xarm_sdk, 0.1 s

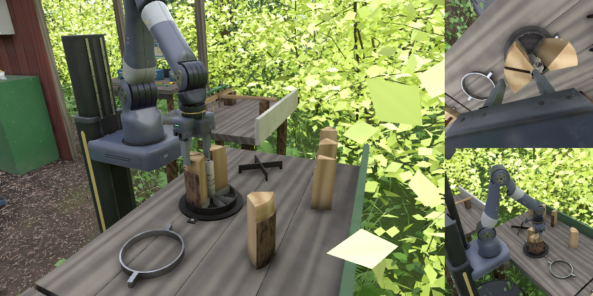R 377 -139 168, 0 -1 -100, 30 95 -1, 61. Base. Camera 808 -784 497, -44 82 -37, 89 46 -4
arm.set_servo_cartesian([376.6, -138.7, 167.6, -179.6, 0.4, 162.3])
arm.set_gripper_position(473)
base.move(0.0, 0.0, 0.0)

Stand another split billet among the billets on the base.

arm.set_servo_cartesian([395.1, -147.8, 200.5, -179.6, 0.4, 155.8])
base.move(0.1, 0.0, 0.0)
